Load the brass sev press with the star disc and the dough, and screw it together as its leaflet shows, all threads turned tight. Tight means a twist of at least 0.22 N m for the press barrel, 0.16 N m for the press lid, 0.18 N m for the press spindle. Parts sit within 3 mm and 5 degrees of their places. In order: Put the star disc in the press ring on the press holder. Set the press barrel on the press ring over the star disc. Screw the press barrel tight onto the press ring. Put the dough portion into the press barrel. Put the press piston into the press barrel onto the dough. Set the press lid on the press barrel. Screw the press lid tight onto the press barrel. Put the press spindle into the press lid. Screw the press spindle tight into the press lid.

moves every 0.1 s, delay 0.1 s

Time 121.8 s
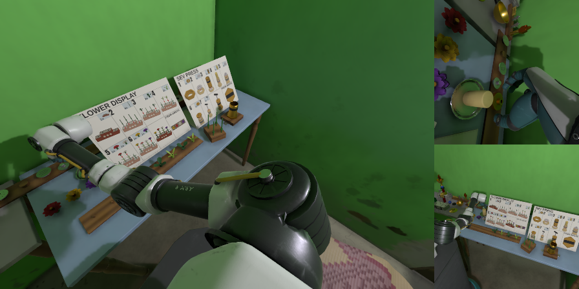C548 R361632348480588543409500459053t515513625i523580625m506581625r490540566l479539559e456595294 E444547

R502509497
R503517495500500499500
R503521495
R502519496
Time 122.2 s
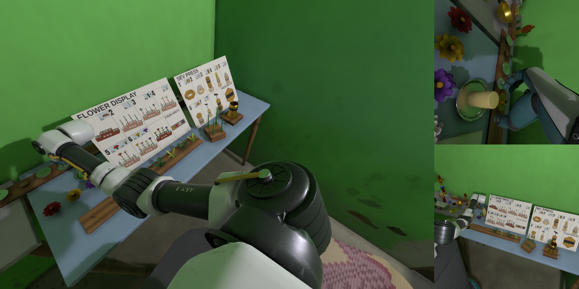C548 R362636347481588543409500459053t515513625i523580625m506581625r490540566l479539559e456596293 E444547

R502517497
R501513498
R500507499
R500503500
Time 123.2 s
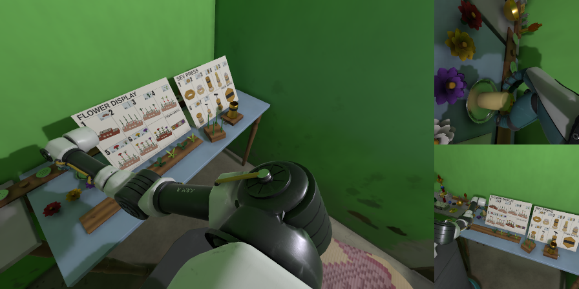C548 R362643346481588543409500459053t515513625i523580625m506581625r490540566l479539559e457598293 E444547

Ri500495500
Rt500504500i500495500m500496500
Rt500504500i500495500m500496500
Rt500504500i500495500m500496500
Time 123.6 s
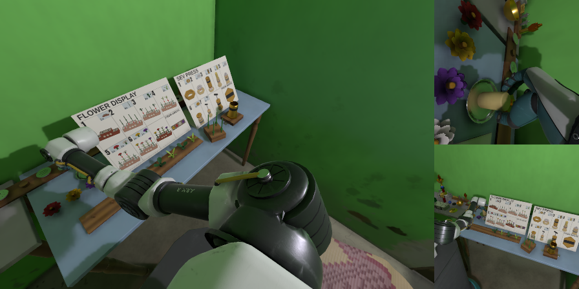C548 R362643346481588543409500459041t515519625i523574625m506575625r490540566l479539559e457598293 E444547

Rt500504500i500495500m500496500
Rt500505500i500499500m500496501
Rt499500500m500496501
Rt500502500i500498500m501500500
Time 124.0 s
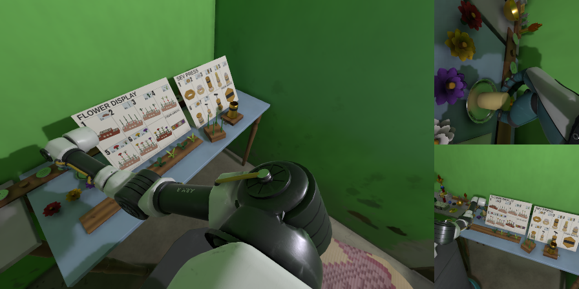C548 R362643346481588543409500459033t515522625i524571626m506570626r490540566l479539559e457598293 E444547

Rt500506499i500495499m500498499r500500499
Rt501510498i500495499m500497498r500500497l500500497
R501492499
R502477499i499495499m500496499r500500497l501500497
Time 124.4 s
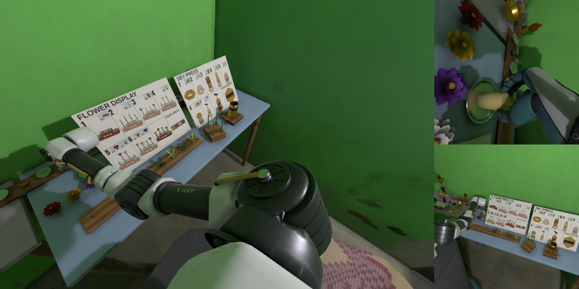C548 R362643346481588543409500459032t515523625i524569626m506570625r490540565l479539559e457598293 E444547

R506460497497501500500r500500497l501501498
R513448494493503499500l501501498
R523446493489505498500r500500497l500500498
R534448494485508496500l500500498
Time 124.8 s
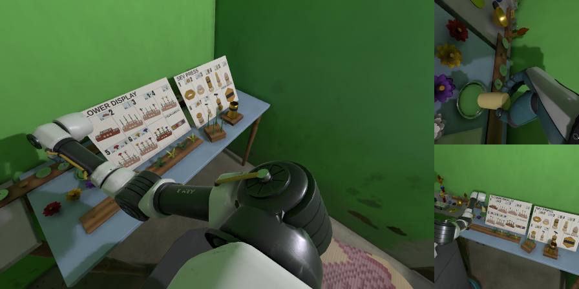C548 R366627345483591538408498461029t515524624i524569626m506569625r490540561l479540555e457598292 E444547

R544454499482511495500
R551459504481513494500r500501498l500501499
R555468511483515493500
R556475519486516492500
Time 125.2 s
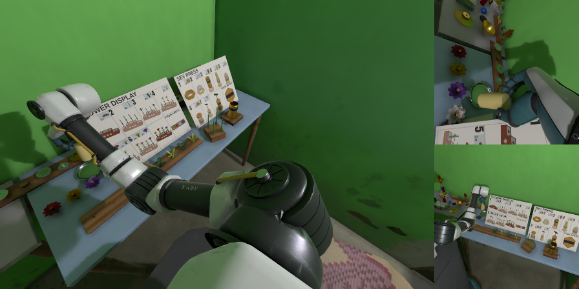C548 R384609344492598518403497477029t516525624i523568625m506568625r490541558l479540553e460600297 E444547

R555481527489516492500r499501499l500501499
R554485534493516492500
R552490538496516492500
R549493540498516493500
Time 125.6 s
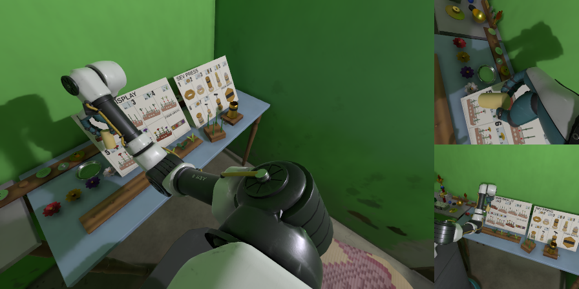C548 R406602355505600505400505499028t516525624i523568625m506568625r490542557l478542552e469602309 E444547

R548496542500515494500
R547498543502514494500
R547499544503514494500
R545500544504513494500
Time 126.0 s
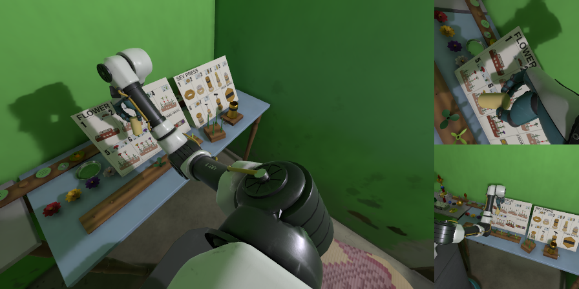C548 R426600373514599503403513520028t516525624i523568625m506568625r490542557l478542552e481601322 E444547

R546501544505513495500
R546501544506513495500
R547502543507513496500
R547502543507513496500
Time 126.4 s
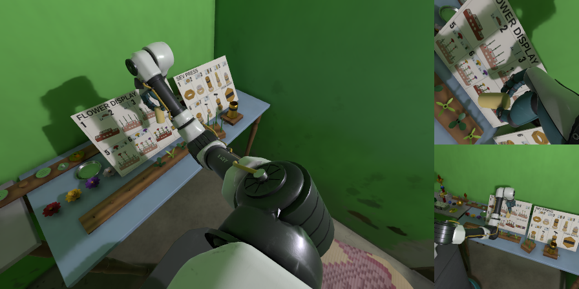C548 R444601391522597506409518538028t516525624i523568625m506568625r490542557l478542552e494599332 E444547

R548504543507513496500
R547503541507512497500
R549504539507512497500
R551503538508512497500
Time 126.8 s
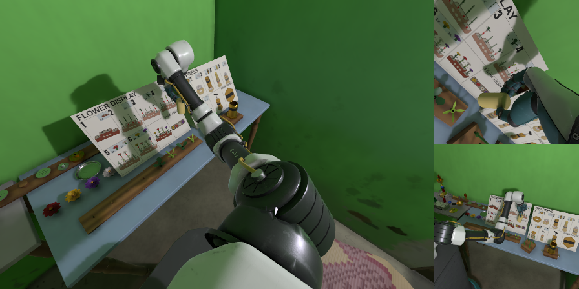C548 R464602409528595511418518555028t516525624i523568625m506568625r490542557l478542552e508596338 E444547

R552503537508512497500
R553504536508512498500
R553504534508511498500
R554505533508511498500
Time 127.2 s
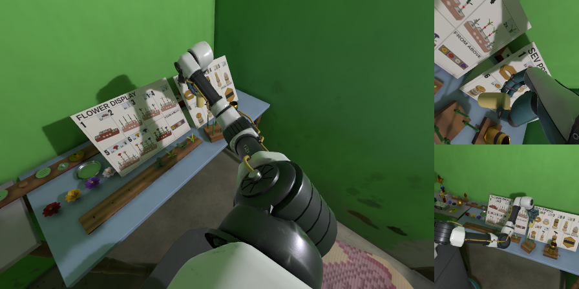C548 R485604425534593515430514570028t516525624i523568625m506568625r490542557l478542552e522592342 E444547

R554505531508511499500
R555506530508511499500
R552506527507510499500
R549507524506510499500
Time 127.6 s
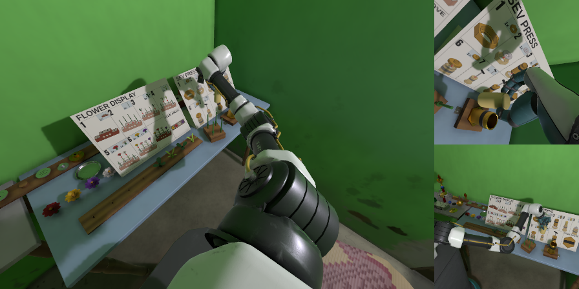C548 R507606438538591519441508581028t516525624i523568625m506568625r490542557l478542552e537587343 E444547

R543508520506508499500
R537509517505507499500
R528511512504505499500
R519512507503504500500
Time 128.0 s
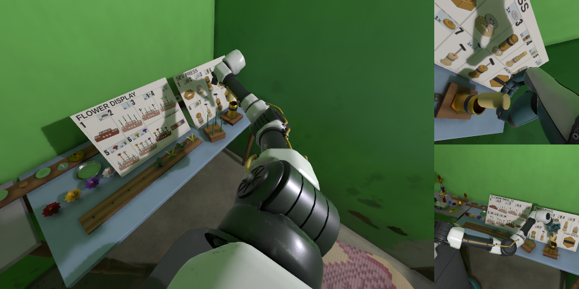C548 R524609446541589521451502587028t516525624i523568625m506568625r490542557l478542552e544584343 E444547

R510511503502502500500
R505507501
R502503500
R500501499
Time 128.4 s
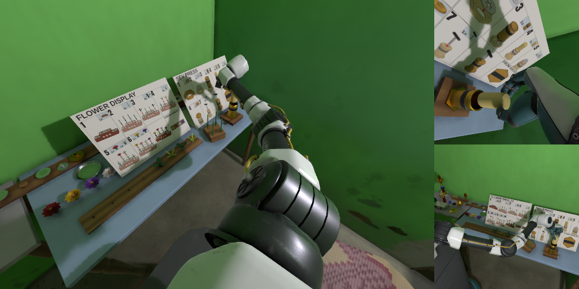C548 R529613448541588521453501588028t516525624i523568625m506568625r490542557l478542552e545584342 E444547

hold
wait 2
Rt499506499i500495499m500497499r500501500
R498500498
hold
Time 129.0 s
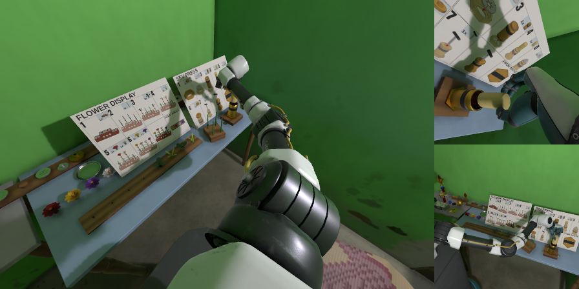C548 R529613448541588522453500588028t516525624i523568625m506568625r490542557l478542552e545584342 E444547

hold
hold
R500502497
R500504496
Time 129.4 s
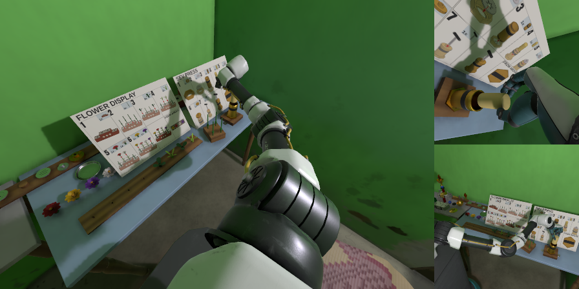C548 R528613448541588522453500588028t514525624i524567625m507568625r490542557l478542552e545584342 E444547

R501506497t501507499i500497499m499497499
R501508498
R500512499
R499516499
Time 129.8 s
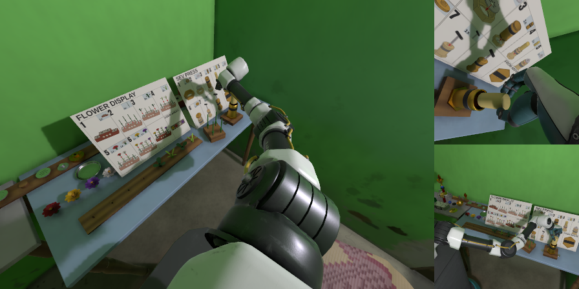C548 R529615448541588522453500588028t515525624i524567625m506568625r490542557l478542552e547584341 E444547

R499518498
R499519498
R500518498
R500516499
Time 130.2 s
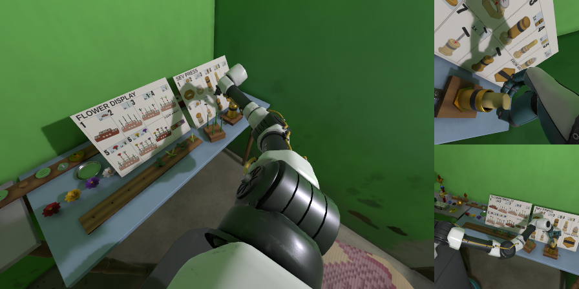C548 R529622448542588521453501588027t515525624i524568625m506568625r490542557l478542552e545587340 E444547

R500512499
R500508499
hold
hold
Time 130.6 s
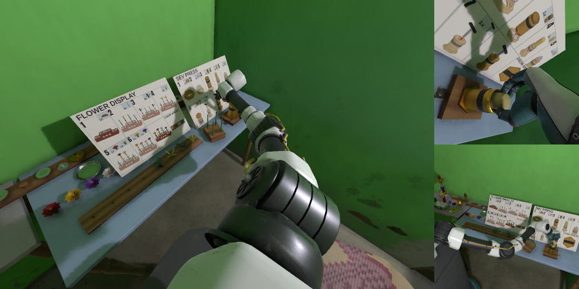C548 R529627448541588522453500588027t515526624i524568625m506568625r490542557l478542552e544590340 E444547

hold
Rt501505499m500498499
Rt500502500i500499500m500499500
Rt500499500i500501500m500501500
Rt500497500i500503500m500503500
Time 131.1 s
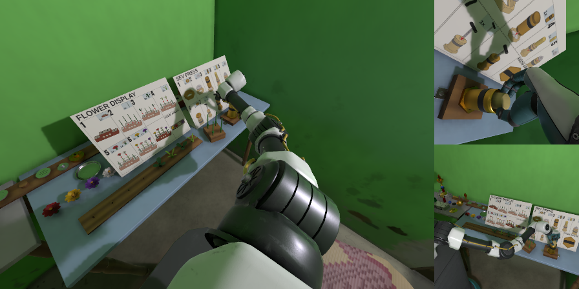C548 R529628448541588522453500588028t515525625i524568625m506568625r490542557l478542552e544590340 E444547

Rt500495500i500505500m500505500
Rt500492500i500508500m500507500r500498503l500499502
Rt500494500i500506500r500498504l501497503
Rt500497500r500499503l500499503
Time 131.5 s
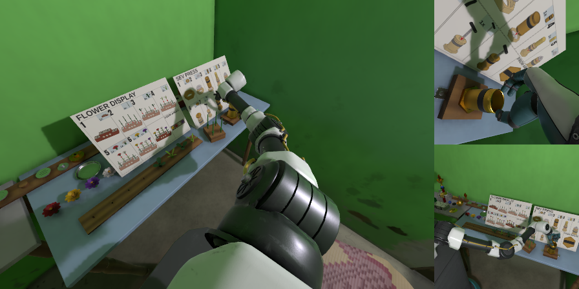C548 R529628448541588522453500588038t515520625i524573625m506573625r490542558l478541552e544590340 E444547

Ri499501500r500500502
Rr500500502l500500502
hold
Rr500500502
Rr500500502l501500502
Rr500500502
R499498499r500500502
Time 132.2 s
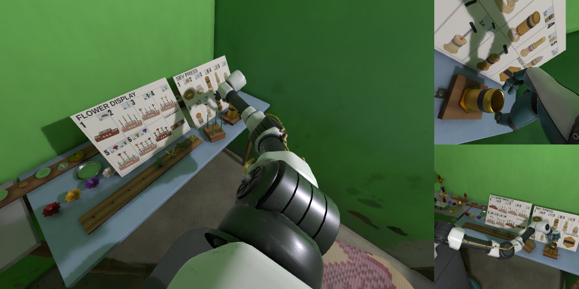C548 R529628448541588522453500588045t515517625i523577625m506576625r490541563l478539557e544590340 E444547

R496490498501500501500r500500502l500500501
R492481498501500503500l500500501
R483474497502499506500
R472470496503498510500
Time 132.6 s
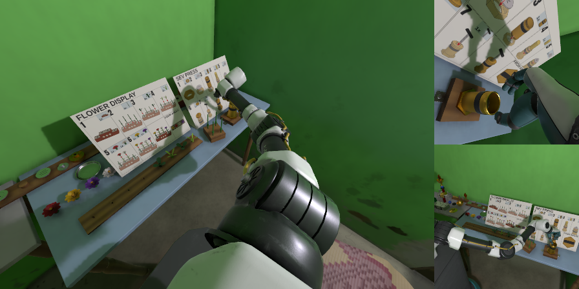C548 R526623448539589522453498588045t515517625i523577625m506576625r490540566l478539559e545588340 E444547

R462469493504497513500
R455468491505496515500
R451469489504496515500
R451469487504496515500
